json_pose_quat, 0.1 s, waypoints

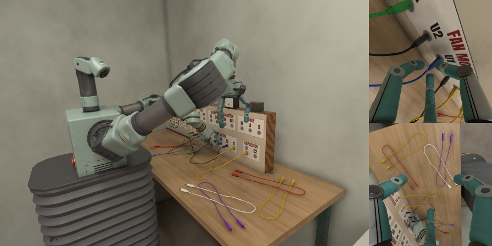R 448 -337 1150, 5 -5 -100, -74 67 -7, 95, tips 0 -56 147, 48 28 146, -48 28 146. L 683 35 905, 66 1 -75, 75 0 66, 23, tips 0 17 147, 17 -12 148, -18 -11 148. Base. Camera -70 -883 1330, 49 84 -24, 85 -52 -6
{"right": {"position": [0.448, -0.337, 1.150], "rotation": [0.012, -0.407, 0.913, -0.030], "gripper": 0.095, "thumb": [0.000, -0.056, 0.147], "index": [0.048, 0.028, 0.146], "middle": [-0.048, 0.028, 0.146]}, "left": {"position": [0.683, 0.035, 0.905], "rotation": [0.247, 0.660, 0.664, 0.249], "gripper": 0.023, "thumb": [0.000, 0.017, 0.147], "index": [0.017, -0.012, 0.148], "middle": [-0.018, -0.011, 0.148]}, "base": [0.000, 0.000, 0.000]}

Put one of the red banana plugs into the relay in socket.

{"right": {"position": [0.449, -0.337, 1.150], "rotation": [0.012, -0.406, 0.913, -0.032], "gripper": 0.096, "thumb": [0.000, -0.056, 0.146], "index": [0.049, 0.029, 0.147]}, "left": {"position": [0.674, 0.035, 0.913], "rotation": [0.238, 0.637, 0.686, 0.257], "gripper": 0.020, "index": [0.015, -0.009, 0.147], "middle": [-0.015, -0.009, 0.147]}}
